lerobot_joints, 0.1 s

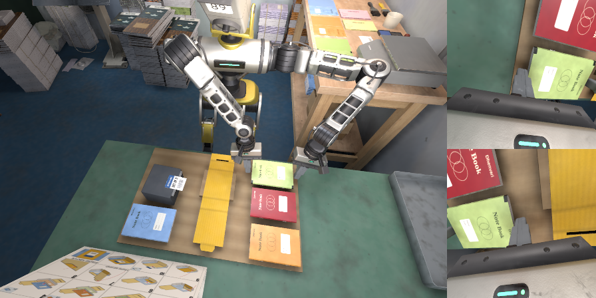R joints 123 -17 -137 93 -61 31 91, 405 102 41, 21 16 -97, -2 -99 -16, 0. L joints 106 72 -122 115 -92 57 38, 417 294 43, 20 -18 -96, -8 -98 17, 0. Torso joints 354. Base. Camera 847 43 790, -58 -5 -81, -9 100 0
{"right_j1.pos": 123.2, "right_j2.pos": -17.4, "right_j3.pos": -136.8, "right_j4.pos": 93.2, "right_j5.pos": -61.2, "right_j6.pos": 30.5, "right_j7.pos": 90.6, "right_grip.pos": 0, "left_j1.pos": 106.3, "left_j2.pos": 72.1, "left_j3.pos": -121.9, "left_j4.pos": 114.8, "left_j5.pos": -91.9, "left_j6.pos": 57.5, "left_j7.pos": 37.7, "left_grip.pos": 0, "t1.pos": 354.3, "forward.pos": 0.0, "left.pos": 0.0, "turn_left.pos": 0.0}

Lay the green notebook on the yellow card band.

{"right_j1.pos": 121.7, "right_j2.pos": -17.1, "right_j3.pos": -135.3, "right_j4.pos": 91.8, "right_j5.pos": -63.0, "right_j6.pos": 32.4, "right_j7.pos": 90.9, "right_grip.pos": 0, "left_j1.pos": 106.3, "left_j2.pos": 71.3, "left_j3.pos": -121.9, "left_j4.pos": 115.5, "left_j5.pos": -92.5, "left_j6.pos": 57.3, "left_j7.pos": 39.3, "left_grip.pos": 0, "t1.pos": 354.2, "forward.pos": -0.1, "left.pos": 0.0, "turn_left.pos": 0.0}
